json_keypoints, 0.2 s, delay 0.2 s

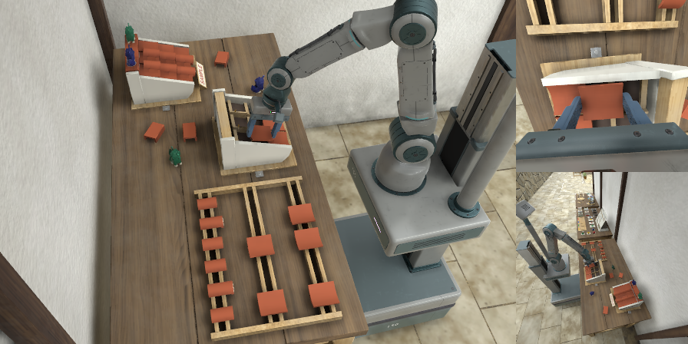R 450 -162 106, 25 -1 -97, 97 -5 25, 65. Base. Camera 690 795 1169, -14 -60 -79, -97 23 1
{"arm": {"points": [420.5, -161.0, 221.8, 409.0, -159.6, 95.1, 491.1, -163.9, 115.9]}, "base": [0.0, 0.0, 0.000]}

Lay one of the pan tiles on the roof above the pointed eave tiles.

{"arm": {"points": [421.2, -160.3, 207.3, 414.9, -159.2, 81.8, 486.7, -163.0, 100.1]}, "base": [0.2, 0.0, 0.000]}
